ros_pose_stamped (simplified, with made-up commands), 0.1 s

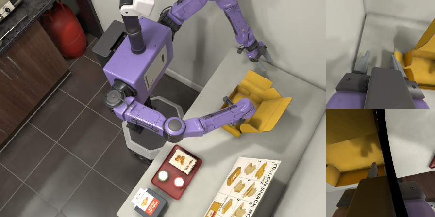R 530 11 85, -22 -1 -98, -14 -99 4, 23. L 569 366 141, 77 -10 -64, -14 -99 -1, 58. Base. Camera 607 -582 1531, -26 31 -91, 86 50 -8
right_pose: {position: {x: 0.5296, y: 0.0114, z: 0.0849}, orientation: {x: 0.991, y: -0.074, z: -0.110, w: 0.011}}
right_gripper: {position: 0.0229}
left_pose: {position: {x: 0.5686, y: 0.3661, z: 0.1407}, orientation: {x: 0.902, y: -0.063, z: 0.426, w: 0.025}}
left_gripper: {position: 0.0579}
base: {forward: 0.0000, left: 0.0000, turn_left: 0.000}

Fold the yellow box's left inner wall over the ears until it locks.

right_pose: {position: {x: 0.5303, y: 0.0109, z: 0.0694}, orientation: {x: 0.990, y: -0.073, z: -0.120, w: 0.004}}
right_gripper: {position: 0.0222}
left_pose: {position: {x: 0.5724, y: 0.3847, z: 0.1173}, orientation: {x: 0.895, y: -0.060, z: 0.440, w: 0.030}}
